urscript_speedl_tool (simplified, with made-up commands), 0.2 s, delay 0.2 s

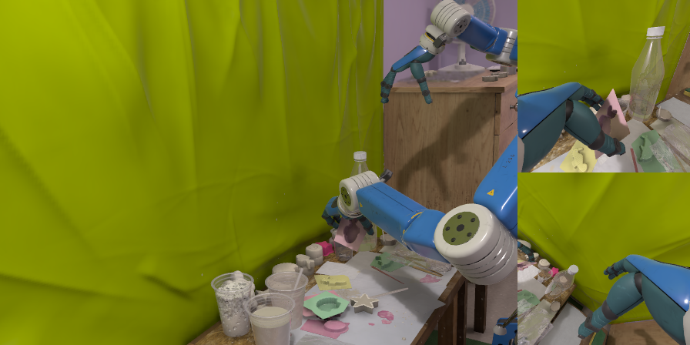R 372 186 1389, 0 100 0, -82 0 58, 96, tips 15 -12 123, 21 106 124, 4 106 125. L 199 466 1226, 39 80 47, 72 5 -69, 78, tips 15 0 125, 21 -93 126, 4 -92 125. Camera 593, -2 25 97, 100 7 0

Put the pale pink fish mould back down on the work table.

right: speedl(in_tool([0.000, 0.000, 0.000, 0.00, 0.00, 0.00]), a=5)
right: rq_move(0)
right: set_thumb([0.000, 0.000, 0.000])
right: set_index([0.000, 0.000, 0.000])
right: set_middle([0.000, 0.000, 0.000])
left: speedl(in_tool([-0.035, 0.057, 0.047, -0.11, -0.70, 0.18]), a=5)
left: rq_move(88)
left: set_thumb([0.000, 0.000, 0.000])
left: set_index([0.000, 0.000, 0.000])
left: set_middle([0.000, 0.000, 0.000])
